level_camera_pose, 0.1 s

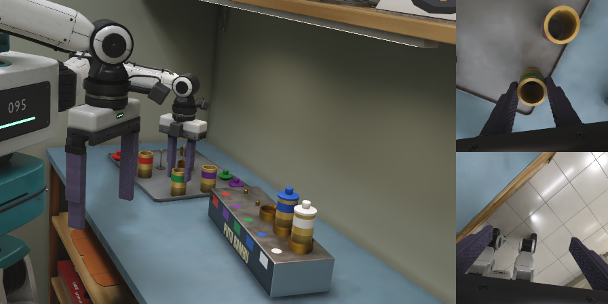R -164 376 879, 0 100 0, -38 0 -92, 128. L -86 571 1600, 0 100 0, 88 0 -47, 44. Base. Camera 637, 3 29 96, 100 -9 0
R459594470500600500462500408128 L479643650500600500588500453044 B500500500

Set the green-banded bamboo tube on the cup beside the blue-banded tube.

L479641650500600500588500453034
